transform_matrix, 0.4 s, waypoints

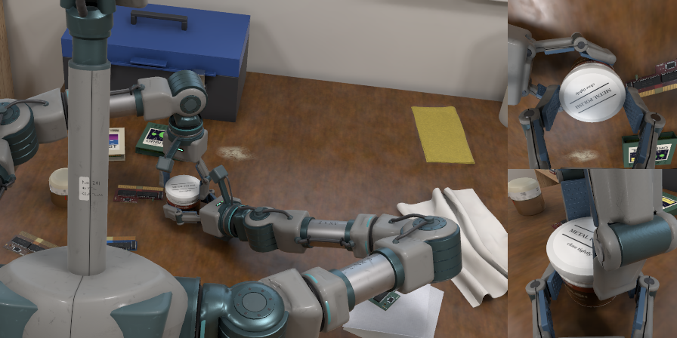R 549 -94 774, 61 74 -29, 77 -64 0, 64. L 549 -96 816, 0 0 -100, 35 94 0, 73. Camera -733 -198 1878, 79 -2 -62, 3 -100 7
right matrix: 0.185 0.771 0.609 0.549 0.227 -0.637 0.737 -0.094 0.956 0.002 -0.293 0.774; gripper: 0.064
left matrix: -0.936 0.351 -0.003 0.549 0.351 0.936 0.002 -0.096 0.003 0.001 -1.000 0.816; gripper: 0.073

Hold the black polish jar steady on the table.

right matrix: 0.189 0.770 0.609 0.550 0.223 -0.638 0.737 -0.095 0.956 -0.003 -0.293 0.774; gripper: 0.055
left matrix: -0.711 0.704 -0.004 0.549 0.704 0.711 -0.008 -0.095 -0.003 -0.009 -1.000 0.813; gripper: 0.083
